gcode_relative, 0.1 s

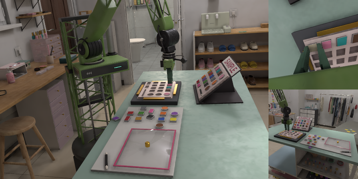R 685 236 27, 0 0 -100, 78 -63 0, 25. Base. Camera 1817 -479 495, -86 38 -34, 43 90 -10

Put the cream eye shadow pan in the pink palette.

G91 G1 X0.0 Y-0.1 Z0.6 A0.0 B0.0 C0.0 S39.9
